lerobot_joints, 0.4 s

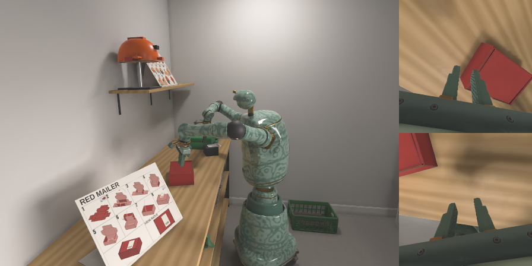R joints 142 59 -116 135 -102 85 48, 412 -204 183, 18 14 -97, 1 -99 -14, 30. L joints 132 44 -119 91 -88 78 36, 592 233 180, 17 -22 -96, 31 -92 26, 20. Torso joints 228. Base. Camera 575 1561 668, -7 -97 -23, -100 8 -3
{"right_j1.pos": 142.4, "right_j2.pos": 58.6, "right_j3.pos": -115.9, "right_j4.pos": 134.8, "right_j5.pos": -102.0, "right_j6.pos": 85.0, "right_j7.pos": 47.6, "right_grip.pos": 28, "left_j1.pos": 132.1, "left_j2.pos": 44.3, "left_j3.pos": -119.3, "left_j4.pos": 91.2, "left_j5.pos": -88.5, "left_j6.pos": 78.4, "left_j7.pos": 36.2, "left_grip.pos": 19, "t1.pos": 228.0, "forward.pos": 0.0, "left.pos": 0.0, "turn_left.pos": 0.0}

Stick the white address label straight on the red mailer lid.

{"right_j1.pos": 142.3, "right_j2.pos": 58.5, "right_j3.pos": -115.9, "right_j4.pos": 134.7, "right_j5.pos": -102.0, "right_j6.pos": 85.0, "right_j7.pos": 47.6, "right_grip.pos": 28, "left_j1.pos": 132.0, "left_j2.pos": 44.2, "left_j3.pos": -119.3, "left_j4.pos": 91.0, "left_j5.pos": -88.4, "left_j6.pos": 78.4, "left_j7.pos": 36.1, "left_grip.pos": 19, "t1.pos": 228.1, "forward.pos": -28.7, "left.pos": 18.3, "turn_left.pos": -7.7}
